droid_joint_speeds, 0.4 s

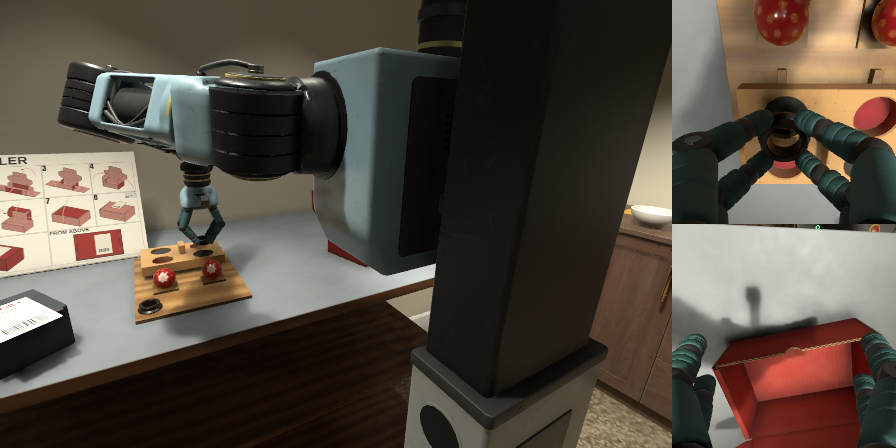R joints 113 70 -113 127 -85 84 142, 381 -253 155, 0 0 -100, -5 100 0, 112, tips 19 -66 131, 19 66 131, -19 66 131, -19 -66 131. L joints 97 37 -114 76 -81 71 126, 567 232 83, 4 0 -100, 1 100 0, 15, tips 19 15 129, 19 -16 130, -19 -16 130, -19 17 130. Torso joints 660. Base. Camera -303 352 385, 82 -48 -30, -49 -87 2

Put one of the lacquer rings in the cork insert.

[0.00, 0.00, 0.00, 0.00, 0.00, 0.00, 0.00, 0.00, 0.000, 0.000, 0.000, 0.000, 0.000, 0.000, 0.000, 0.000, 0.000, 0.000, 0.000, 0.000, -0.12, -0.03, -0.03, -0.05, -0.05, -0.12, 0.00, 1.00, 0.000, 0.000, 0.000, 0.000, 0.000, 0.000, 0.000, 0.000, 0.000, 0.000, 0.000, 0.000, 0.000, 0.000, 0.000, 0.000]
